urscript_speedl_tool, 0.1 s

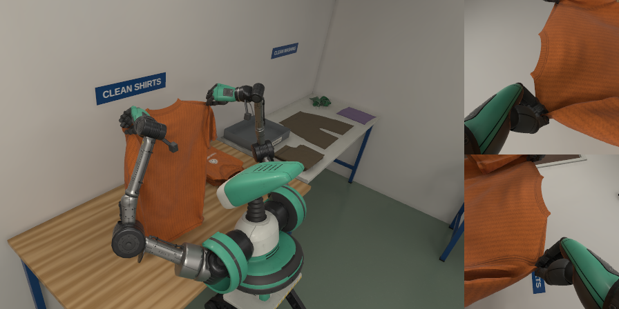R -31 552 1331, -48 64 60, -88 -36 -31, 0, tips 15 43 125, 21 55 127, 5 43 123, -12 47 122, -28 49 110. L -291 548 1015, -70 64 33, -11 36 -93, 0, tips 14 -38 125, 20 -52 126, 4 -50 126, -12 -47 122, -27 -49 110. Base. Camera 1964, 6 51 86, 99 -11 0

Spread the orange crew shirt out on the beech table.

speedl(in_tool([-0.021, 0.007, -0.037, -0.03, -0.04, 0.02]), a=5) # right
rq_move(255) # right
set_thumb([0.000, 0.000, 0.000]) # right
set_index([0.000, 0.000, 0.000]) # right
set_middle([0.000, 0.000, 0.000]) # right
set_ring([0.000, 0.000, 0.000]) # right
set_little([0.000, 0.000, 0.000]) # right
speedl(in_tool([-0.021, -0.005, -0.039, 0.02, -0.02, -0.05]), a=5) # left
rq_move(255) # left
set_thumb([0.000, 0.000, 0.000]) # left
set_index([0.000, 0.000, 0.000]) # left
set_middle([0.000, 0.000, 0.000]) # left
set_ring([0.000, 0.000, 0.000]) # left
set_little([0.000, 0.000, 0.000]) # left
set_base([0.000, 0.000, 0.00])
